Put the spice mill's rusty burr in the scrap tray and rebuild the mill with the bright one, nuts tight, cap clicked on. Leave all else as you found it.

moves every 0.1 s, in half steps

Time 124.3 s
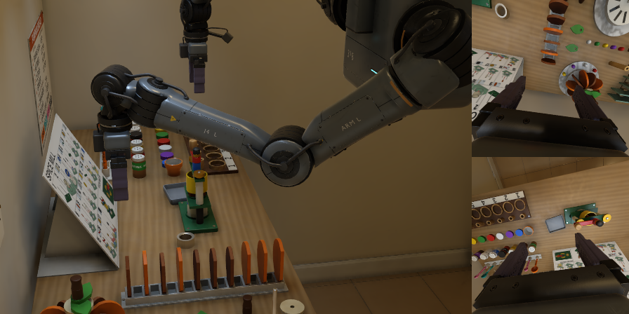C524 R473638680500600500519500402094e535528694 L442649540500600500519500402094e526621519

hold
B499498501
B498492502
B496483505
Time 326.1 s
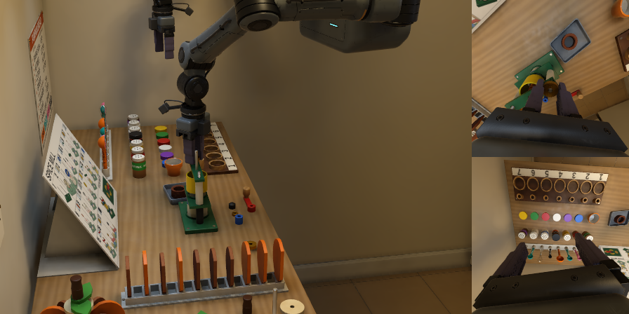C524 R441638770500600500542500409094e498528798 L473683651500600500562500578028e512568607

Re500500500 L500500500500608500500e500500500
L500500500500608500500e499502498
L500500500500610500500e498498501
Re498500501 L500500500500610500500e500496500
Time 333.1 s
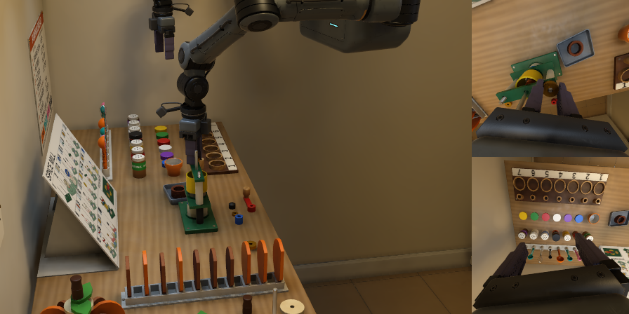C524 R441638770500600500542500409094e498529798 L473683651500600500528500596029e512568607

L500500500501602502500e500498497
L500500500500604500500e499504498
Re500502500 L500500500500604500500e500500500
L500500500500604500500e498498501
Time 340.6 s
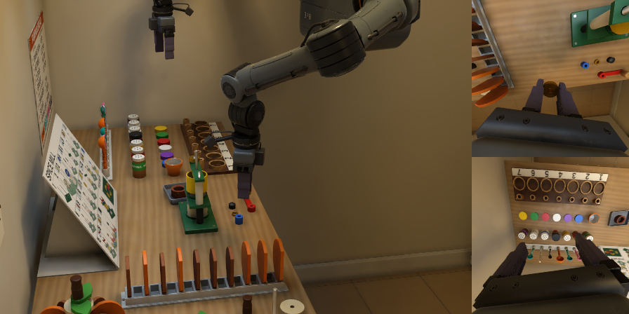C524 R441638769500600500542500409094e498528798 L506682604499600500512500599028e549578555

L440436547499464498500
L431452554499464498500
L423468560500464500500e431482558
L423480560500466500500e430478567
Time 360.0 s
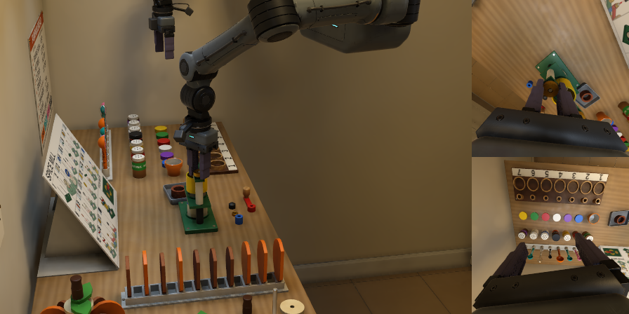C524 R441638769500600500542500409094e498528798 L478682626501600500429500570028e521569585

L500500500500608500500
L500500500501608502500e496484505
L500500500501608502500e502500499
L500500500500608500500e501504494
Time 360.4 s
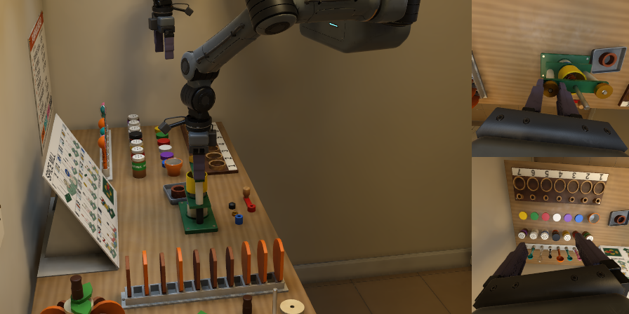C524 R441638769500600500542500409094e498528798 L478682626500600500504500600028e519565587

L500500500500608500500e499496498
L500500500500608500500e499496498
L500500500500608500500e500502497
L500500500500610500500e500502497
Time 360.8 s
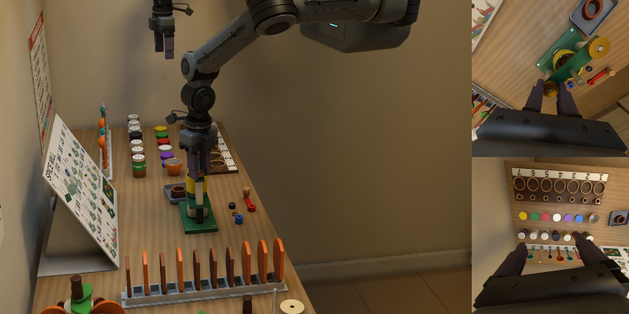C524 R441638770500600500542500409094e498529798 L478682626500600500577500564028e519565587

L500500500500610500500e499496498
L500500500500608500500e499494498
L500500500500608500500e499494498
L500500500500610500500e500500500
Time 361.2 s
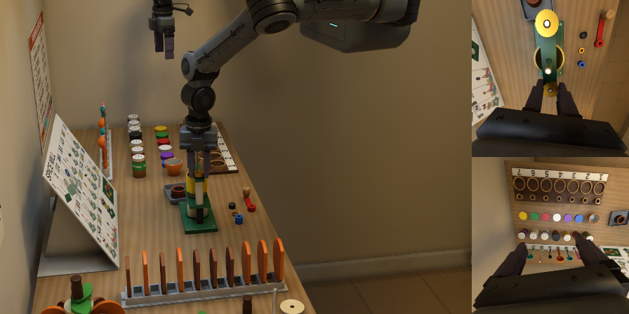C524 R441638769500600500542500409094e498528798 L478682626500600500599500486028e519565588

L500500500500600500510
L500500500500562500500
L500500500500522500500
hold
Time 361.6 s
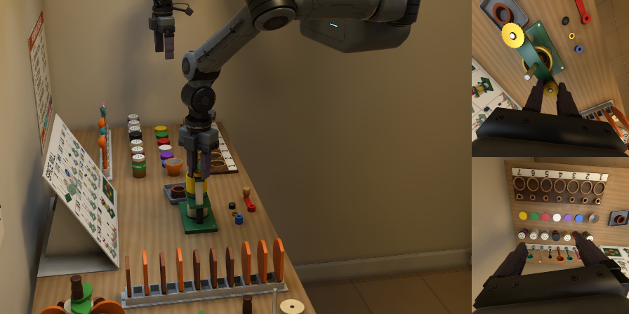C524 R441638769500600500542500409094e498528798 L478683626500600500586500450030e519563589

hold
hold
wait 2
L500500500500454500500
L500500500500408500500
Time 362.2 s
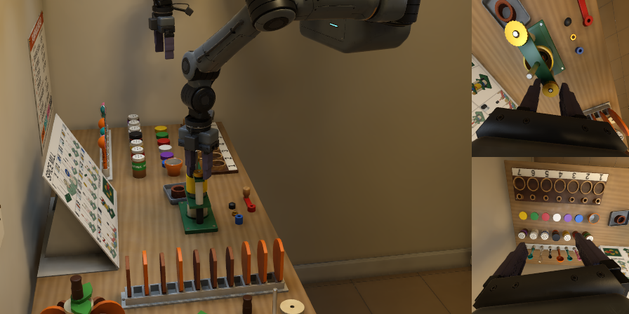C524 R441638770500600500542500409094e498528798 L477682626500600500593500463038e519564588

L500500500500392500500
L500500500500392500500
L500500500500392500500
L500500500500392500500
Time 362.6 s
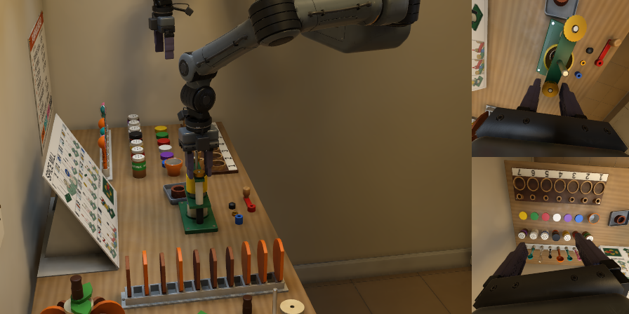C524 R441638770500600500542500409094e498528798 L478682626500600500590500543038e522572583

L500500500500392500500
L500500500500392500500
L500500500500392500500
L500500500500390500500
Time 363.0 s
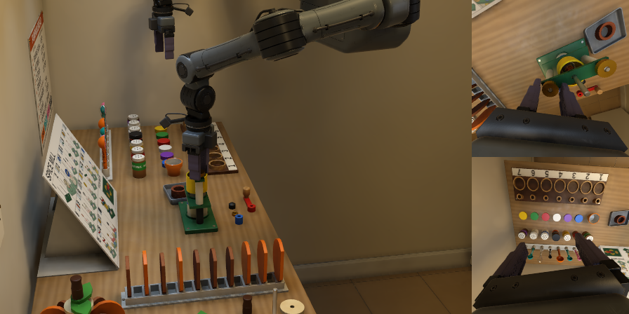C524 R441638769500600500542500409094e498528798 L478682626500600500538500592038e524579581

L500500500500392500500
L500502500500392500500e506524498
L500502500500392500500
L500500500500392500500e506518498
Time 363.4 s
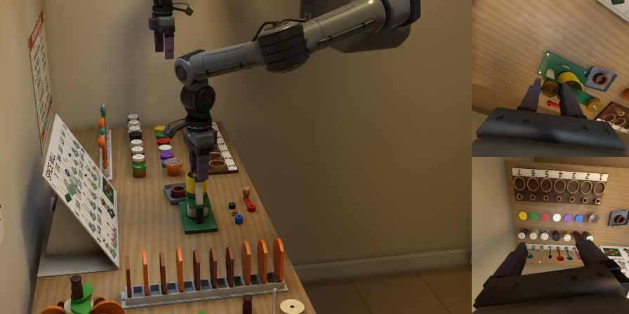C524 R441638770500600500542500409094e498528798 L478682626500600501448500585038e526585579

L500500500500392500500e500504500
L498500501500392500500
L500500500500392500500e498500501
L502500499499392498500
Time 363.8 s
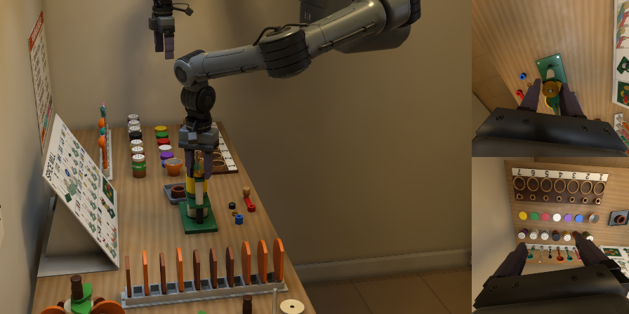C524 R441638770500600500542500409094e498529798 L478683626500600500402500519038e527587579

L498498501500390500500e496500505
L501502502500390500500e497492502
L500500500500392500500e497496502
L500500500500392500500e500500500
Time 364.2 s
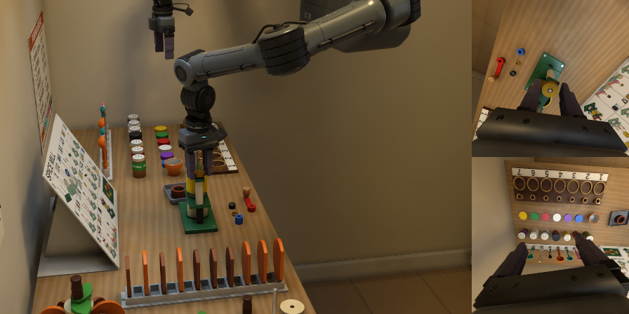C524 R441638769500600500542500409094e498528798 L478683626500600500420500440038e526586580

L500500500500392500500e502502499
L500500500500392500500e500500500
L502500499500392500500e502502499
L500500500500400500500
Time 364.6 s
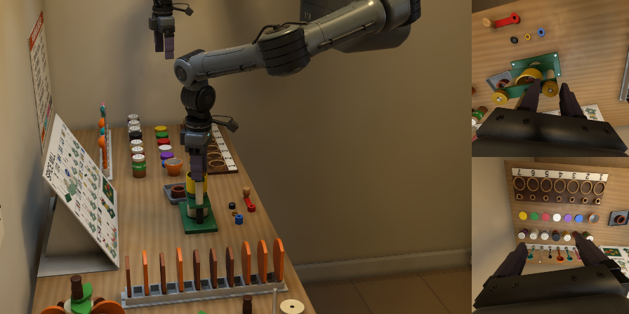C524 R441638770500600500542500409094e498528798 L478682626500600500490500400038e527586579

L500500500500438500500
L500500500500478500500
hold
L500500500500500500461
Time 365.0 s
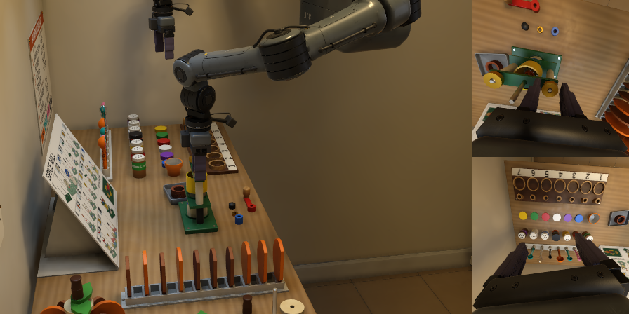C524 R441638770500600500542500409094e498528798 L478682626500600499519500402038e527589579

hold
hold
hold
hold
hold
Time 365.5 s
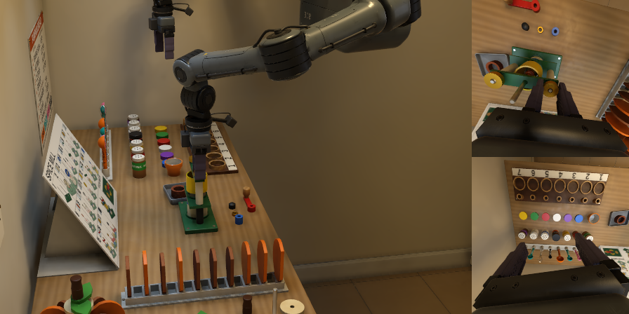C524 R441638770500600500542500409094e498528798 L478682626500600500519500402028e527589579

hold
hold
L500500500500546500500e496482498
L500500500500592500500
L500500500500608500500
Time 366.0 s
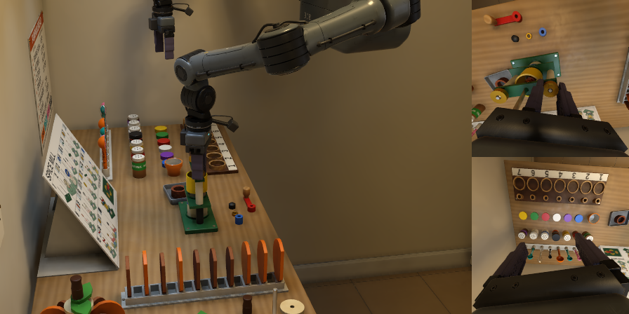C524 R441638769500600500542500409094e498529798 L478682626500600500474500403028e526586579

L500500500500610500500
L500500500500608500500e489468506
L500500500500608500500
L500500500500608500500
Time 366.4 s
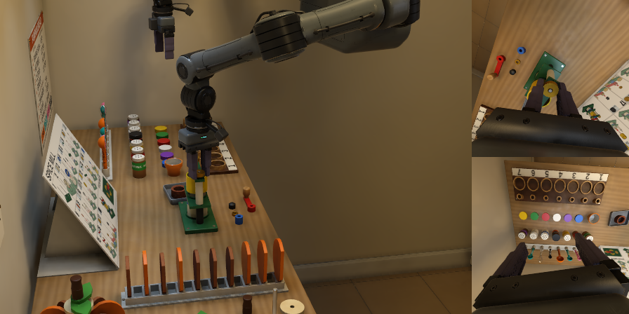C524 R441638770500600500542500409094e498529798 L478683626500600500411500454028e524579581

L500500500500608500500e487466513
L500500500500610500500
L500500500500610500500
L500500500500608500500
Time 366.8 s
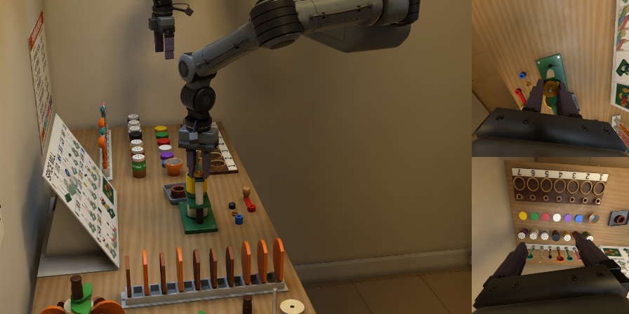C524 R441638769500600500542500409094e498528798 L478683626500600500407500536028e522572583

L500500500498608501500
L500500500498608501500e486464518
L500500500500608500500
L500500500500608500500e495484506
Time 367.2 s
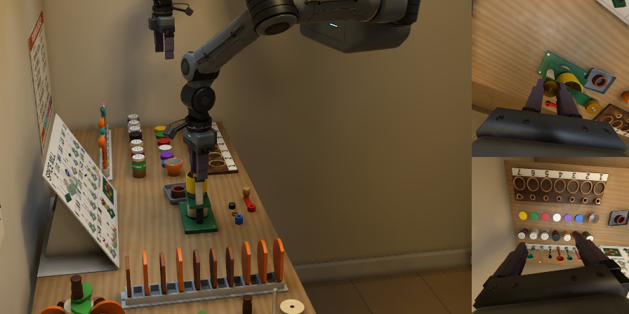C524 R441638769500600500542500409094e498529798 L478683626500600500463500593028e519565587

L500500500500610500500e499498498
L500500500500608500500e500502497
L500500500500608500500e499496498
L500500500500608500500e499496498
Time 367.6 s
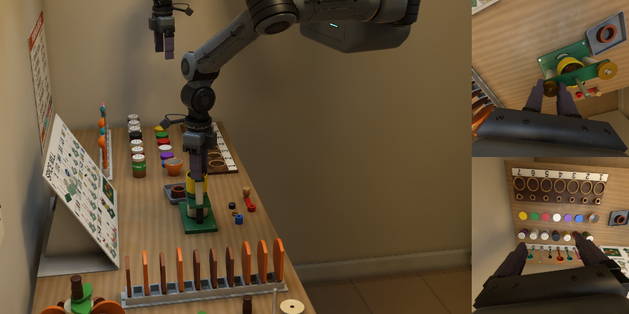C524 R441638770500600500542500409094e498529798 L478683626500600500544500590028e519565587

L500500500500610500500e500502497
L500500500500610500500e500502497
L500500500500608500500e499498498
L500500500500608500500e500502497
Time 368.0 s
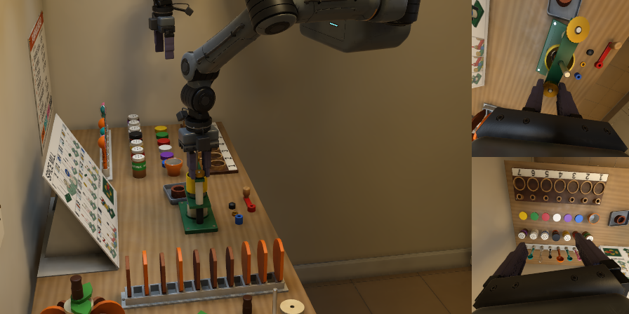C524 R441638770500600500542500409094e498528798 L478683626500600500593500537028e519565587

L500500500500608500500e499496498
L500500500500608500500e498494501
L500500500500602500510
L500500500500564500500
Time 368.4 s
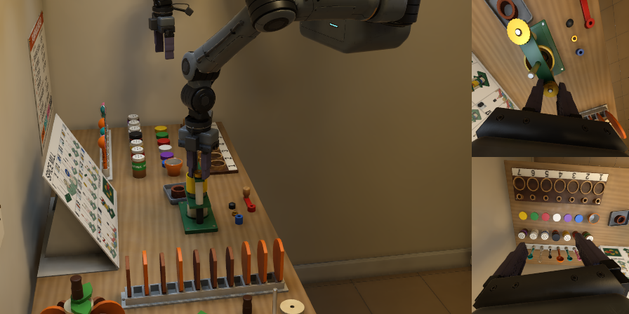C524 R441638770500600500542500409094e498529798 L478683626500600500588500453028e519564588

hold
hold
L500500500500500500500
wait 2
L500500500500456500500
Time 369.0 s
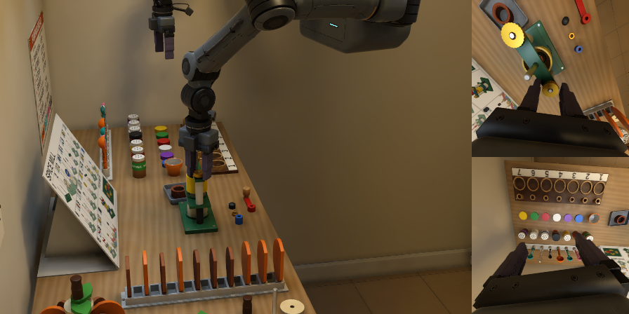C524 R441638770500600500542500409094e498529798 L477683626500600500589500454038e519563589

L500500500500414500500
L502500499500400500500
L500500500500398500500
L498500501500400500500
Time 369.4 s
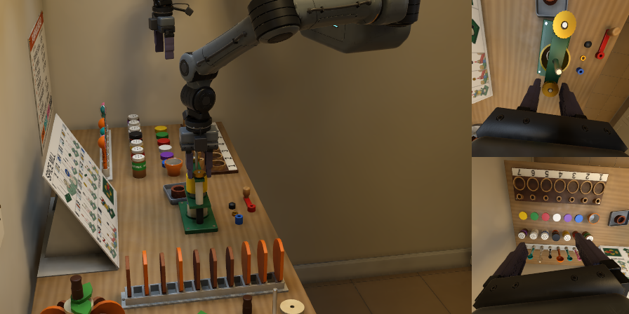C524 R441638769500600500542500409094e498529798 L478683626500600500598500519038e521569585

L500500500500400500500
L500500500500398500500
L500500500500398500500
L500500500500400500500
